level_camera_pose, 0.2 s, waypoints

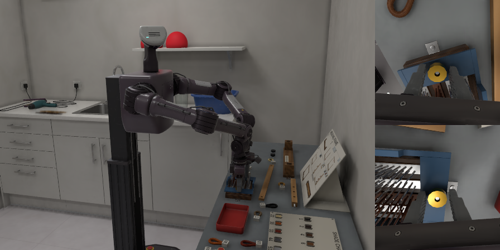R 231 713 1532, 0 100 0, -12 0 -99, 37. L 274 712 1691, 0 100 0, 79 0 -61, 37. Base. Camera 768, -1 25 97, 100 2 0
R558678633500600500488500401037 L569678673500600500579500439037 B500500500

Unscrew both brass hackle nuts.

R558678633500600501446500416037 L568678673500600500544500410037
